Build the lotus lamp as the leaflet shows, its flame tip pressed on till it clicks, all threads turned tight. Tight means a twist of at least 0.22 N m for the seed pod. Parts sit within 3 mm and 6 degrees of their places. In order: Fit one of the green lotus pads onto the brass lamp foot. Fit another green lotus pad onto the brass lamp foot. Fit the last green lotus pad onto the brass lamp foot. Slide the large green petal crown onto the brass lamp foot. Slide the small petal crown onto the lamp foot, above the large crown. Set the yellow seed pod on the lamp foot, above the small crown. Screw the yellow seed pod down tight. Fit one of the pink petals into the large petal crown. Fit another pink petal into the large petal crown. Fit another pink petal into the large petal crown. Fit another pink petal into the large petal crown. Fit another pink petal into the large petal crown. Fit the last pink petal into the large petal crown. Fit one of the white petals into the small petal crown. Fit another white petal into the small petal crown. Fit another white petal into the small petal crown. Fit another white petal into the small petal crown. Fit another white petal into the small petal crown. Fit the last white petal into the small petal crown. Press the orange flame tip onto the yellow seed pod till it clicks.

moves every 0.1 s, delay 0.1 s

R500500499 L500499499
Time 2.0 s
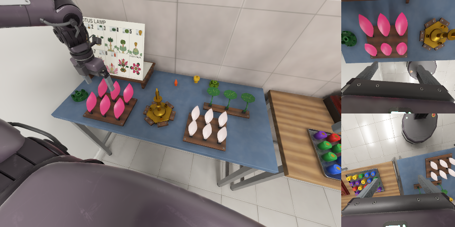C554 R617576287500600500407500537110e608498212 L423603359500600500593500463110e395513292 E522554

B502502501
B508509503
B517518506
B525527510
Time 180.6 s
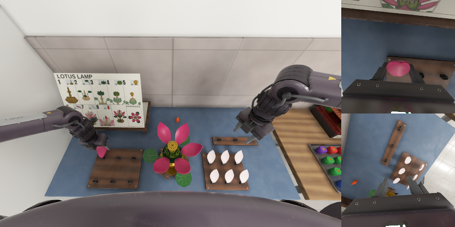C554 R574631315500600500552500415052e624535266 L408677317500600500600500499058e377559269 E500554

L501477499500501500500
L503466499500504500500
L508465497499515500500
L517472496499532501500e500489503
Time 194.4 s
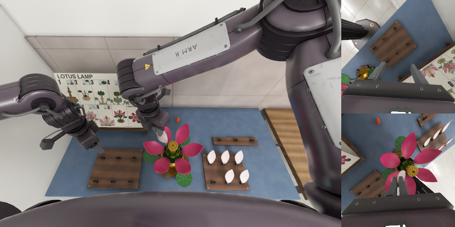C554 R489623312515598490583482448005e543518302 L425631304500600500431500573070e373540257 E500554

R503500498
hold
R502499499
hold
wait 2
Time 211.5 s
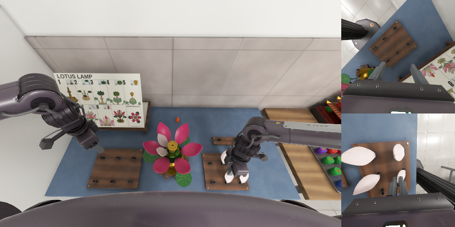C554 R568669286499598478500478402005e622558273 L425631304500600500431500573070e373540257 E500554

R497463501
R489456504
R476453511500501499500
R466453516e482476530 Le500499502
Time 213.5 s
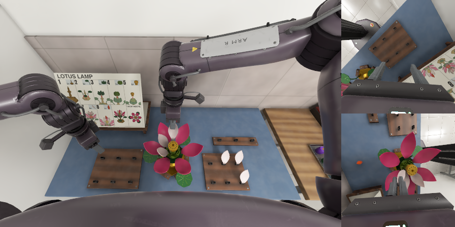C554 R502623320499598482496482402005e567526306 L425631304500600500431500573070e373540257 E500554

hold
hold
hold
hold
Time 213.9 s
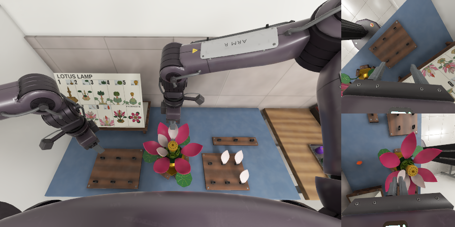C554 R502623320499598482496482402005e567526306 L425631304500600500431500573070e373540257 E500554

hold
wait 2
R502499499
hold
hold
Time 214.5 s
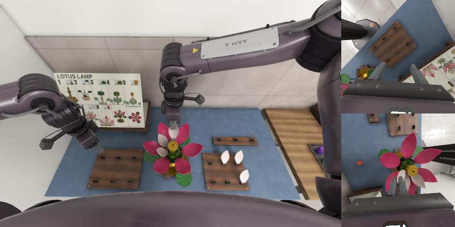C554 R502623320499598482496482402005e568526306 L425631304500600500431500573070e373540257 E500554

R502500498
hold
R501501498
R501505497
R501510496499500501500
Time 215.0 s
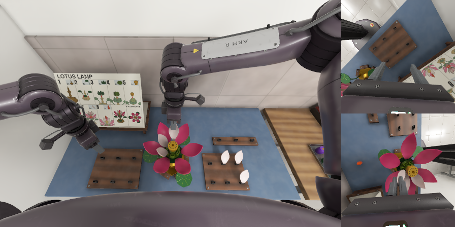C554 R502623320499598482496482402005e568527306 L425631304500600500431500573070e373540257 E500554

R501514497
R502515499500500501500
R501513499e497505502
R501511499
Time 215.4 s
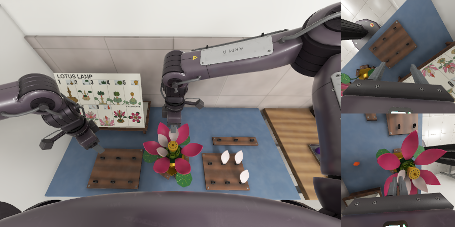C554 R502629319498598481497481402005e568530307 L425631304500600500431500573070e373540257 E500554

R502510499
R502508499
R502504499
R502501499
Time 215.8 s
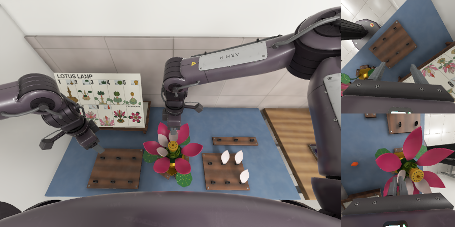C554 R502633319498598481497481402005e567532308 L425631304500600500431500573070e373540257 E500554

hold
hold
R502501499500500500518
hold
hold
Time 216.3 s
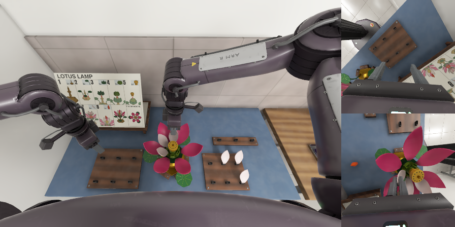C554 R502633319497598480497480402005e567532308 L425631304500600500431500573070e373540257 E500554

hold
hold
hold
hold
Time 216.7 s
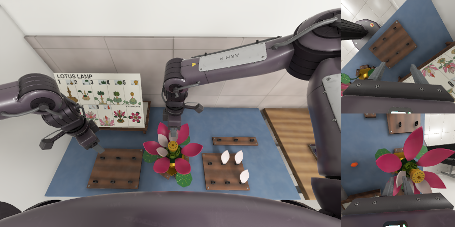C554 R503634319498598480497480402023e567532308 L425631304500600500431500573070e373540257 E500554

hold
R501494500
R501486501
R506476503
R513466504
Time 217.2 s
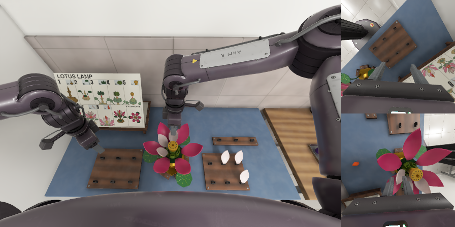C554 R503628320498598481497481402023e569529307 L425631304500600500431500573070e373540257 E500554

R525473501500499500500
R542496495e530492489
R553514491
R555521491499499500500
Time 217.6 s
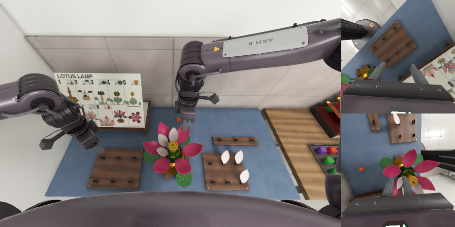C554 R520624319498598481497481402023e583525302 L425631304500600500431500573070e373540257 E500554

R553525491499499499500
R551527491e528510488
R549529491e532517486
R549530492500499500500e532525485
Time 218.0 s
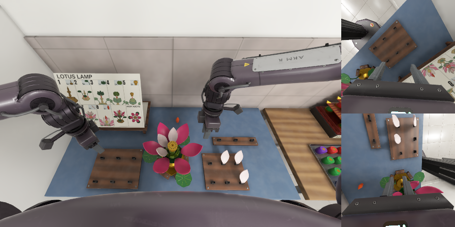C554 R539635316499598480498480402023e594529297 L425631304500600500431500573070e373540257 E500554

R549532491e531528483
R549532492500499499500e528526482
R545535491e523528483
R536540490e517531486
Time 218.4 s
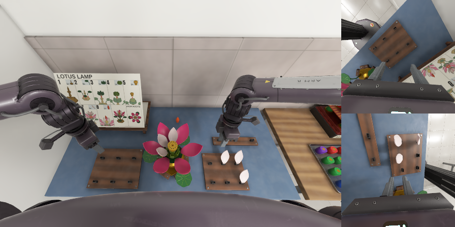C554 R563651313499598479499479402023e611543287 L425631304500600500431500573070e373540257 E500554

R523540490e508529493 Le501500503
R510535492500500499500e499522502
R502527494e496517504
R500520494500500500500e499516500
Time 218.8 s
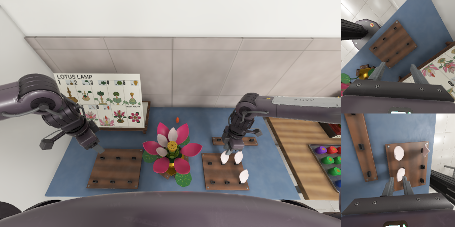C554 R569668310500598479499479402023e612554286 L425631304500600500431500573070e372540257 E500554

R499512496e500512499
hold
hold
hold
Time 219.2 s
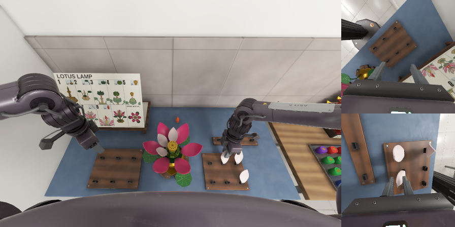C554 R569670309500598479499479402023e613556285 L425631304500600500431500573070e372540257 E500554

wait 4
R500500499
R499500500
hold
hold
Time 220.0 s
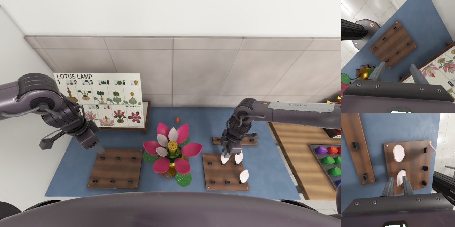C554 R569670309500598479499479402023e612556286 L425631304500600500431500573070e373540257 E500554

hold
R501499498500500500476
hold
R500500499
hold
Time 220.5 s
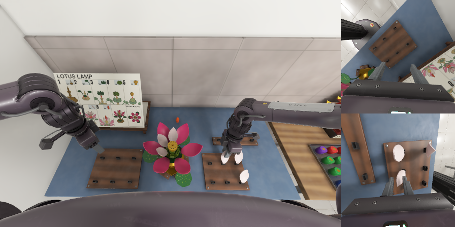C554 R569670309500598479499479402014e613556286 L425631304500600500431500573070e373540257 E500554

hold
hold
R500495499
R500487499
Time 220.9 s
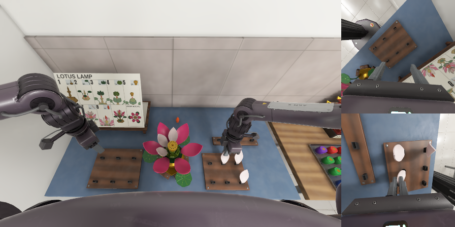C554 R569670309500598478499478402005e613556285 L425631304500600500431500573070e373540257 E500554

R499476499501499500500
R497465499501496501500
R490457496501486503500
R479453492503472505500
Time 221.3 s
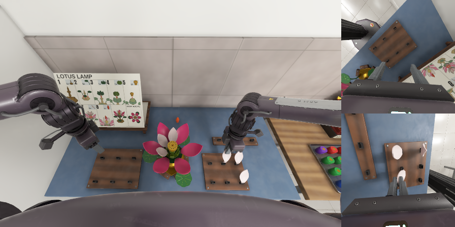C554 R567658309500598480505480402005e616550281 L425631304500600500431500573070e372540257 E500554

R470454489505461506500e497479502
R466456489505456507500e492476507
R465457489505454506500e488471510
R465458489505454505500e483468512
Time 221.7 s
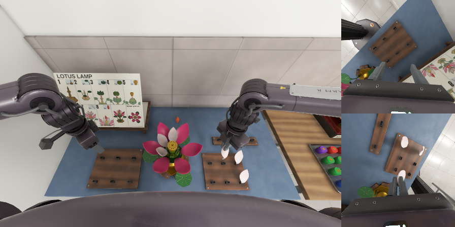C554 R556640305500599487554489417005e615543282 L425631304500600500431500573070e373540257 E500554

R465458488505454504500e480463511
R465458488505454503500e478460509
R465459488505454502500e476465508
R465462489505454501500e475470508
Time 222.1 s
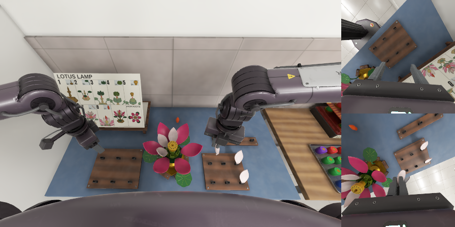C554 R541622301501600496596498473005e607527286 L425631304500600500431500573070e373540257 E500554

R466472489505455500500e472475510
R466485489505454500500e468480512
R466496489505454499500e463484514
R466501489505455497500
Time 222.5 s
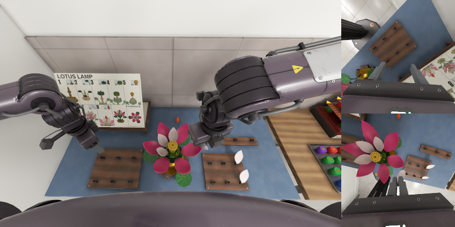C554 R525610296501600505591497542005e594515291 L425631304500600500431500573070e373540257 E500554

R465502489505454496500
R465503489505454495500
R469510489505458495500e452493508
R474521491505465496500e454500508
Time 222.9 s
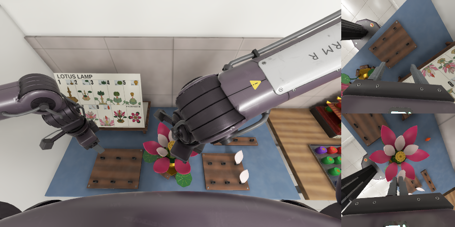C554 R508611291501599514533486593005e568509297 L425631304500600500431500573070e373540257 E500554

R483526494503476497500e465512511
R494524497501489499500e481518512
R500517499e492514509
R502507499e497507504
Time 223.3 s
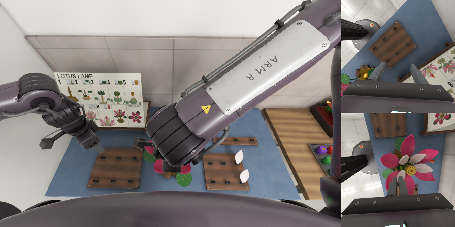C554 R502622289501598518503482598005e558514302 L426631304500600500431500573070e374540258 E500554

hold
R501499498
hold
hold
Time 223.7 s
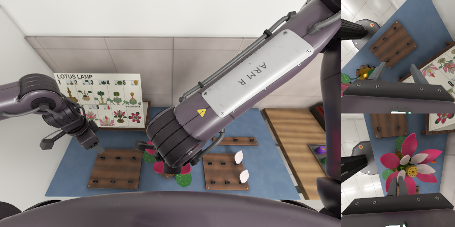C554 R501623289500598518504482598005e557515302 L425631304500600500431500573070e373540257 E500554

hold
hold
hold
R502500498
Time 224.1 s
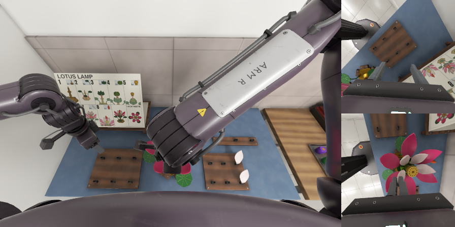C554 R501623289500598518504482598005e557515302 L425631304500600500431500573070e373540257 E500554

hold
R502499499
hold
hold
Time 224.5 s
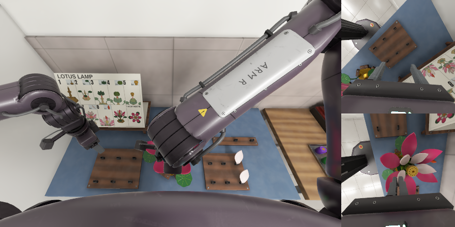C554 R502623289500598518504482598005e558514302 L425631304500600500431500573070e373540257 E500554

hold
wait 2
R500506500501500499500
R500512501
R500514501
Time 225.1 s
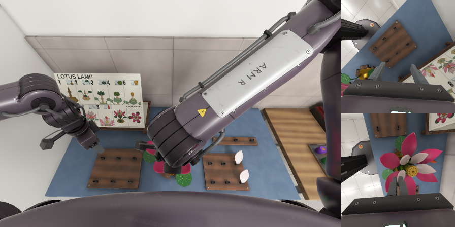C554 R501624289501598519504481598005e556515302 L425631304500600500431500573070e373540257 E500554

R501514500501500500500
R501513500
R501511499
R501509498
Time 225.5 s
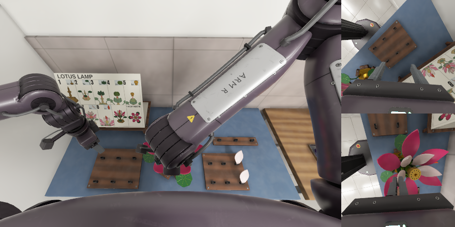C554 R501631290502598520504480598005e552520304 L425631304500600500431500573070e373540257 E500554

R501508498
hold
R501501499
hold
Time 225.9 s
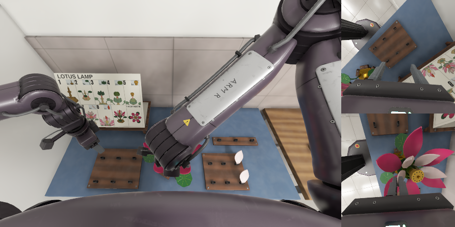C554 R501633290502598520504480598005e551521305 L425631304500600500431500573070e373540257 E500554

hold
R501501499499500500518
hold
hold
hold
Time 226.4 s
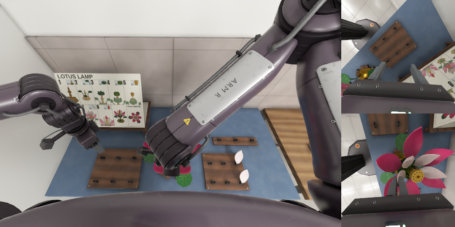C554 R501633290502598520504480598005e551521305 L425631304500600500431500573070e373540258 E500554

hold
hold
R501494498
R501486496
